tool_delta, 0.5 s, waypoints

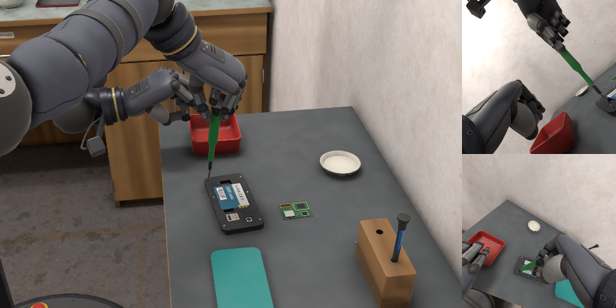R -27 459 799, -10 99 13, 99 9 9, 3, tips 15 35 124, 16 60 125, 7 45 62, -10 43 56, -22 42 51. L -52 526 925, 80 54 26, -55 83 -1, 0, tips 21 -44 80, 18 -46 124, 6 -43 74, -10 -40 66, -22 -39 59. Base. Camera 1489, 0 56 83, 100 1 0

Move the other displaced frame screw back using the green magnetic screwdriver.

R511472504477491499497t501510497i502488496m500500500r500499500l501500500 L500500500t500500500i500499501m500500500r500500500l500500501 B501500500
